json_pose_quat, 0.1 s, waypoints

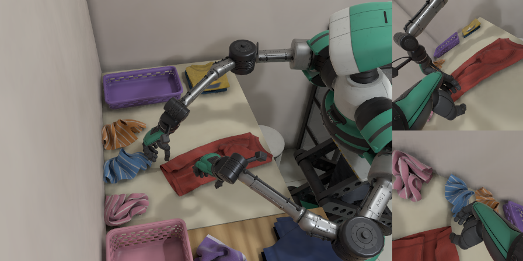R 696 -83 812, -19 9 -98, 91 -37 -20, 28, tips 15 25 124, 21 68 125, 4 68 125, -12 69 122, -28 71 109. L 548 74 854, 3 -9 -100, -26 96 -9, 35, tips 15 -22 124, 21 -72 125, 4 -72 125, -12 -72 122, -28 -74 109. Base. Camera 746 785 1772, -14 -71 -69, -98 20 0
{"right": {"position": [0.696, -0.083, 0.812], "rotation": [0.088, -0.826, -0.554, 0.054], "gripper": 0.028, "thumb": [0.015, 0.025, 0.124], "index": [0.021, 0.068, 0.125], "middle": [0.004, 0.068, 0.125], "ring": [-0.012, 0.069, 0.122], "little": [-0.028, 0.071, 0.109]}, "left": {"position": [0.548, 0.074, 0.854], "rotation": [0.008, -0.129, 0.991, -0.045], "gripper": 0.035, "thumb": [0.015, -0.022, 0.124], "index": [0.021, -0.072, 0.125], "middle": [0.004, -0.072, 0.125], "ring": [-0.012, -0.072, 0.122], "little": [-0.028, -0.074, 0.109]}, "base": [0.000, 0.000, 0.000]}

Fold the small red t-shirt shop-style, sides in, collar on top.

{"right": {"position": [0.696, -0.083, 0.780], "rotation": [0.116, -0.825, -0.547, 0.076], "thumb": [0.015, 0.024, 0.125], "index": [0.021, 0.069, 0.126], "middle": [0.004, 0.069, 0.125], "little": [-0.028, 0.071, 0.110]}, "left": {"position": [0.548, 0.073, 0.854], "rotation": [0.007, -0.122, 0.992, -0.041], "ring": [-0.012, -0.072, 0.121]}}
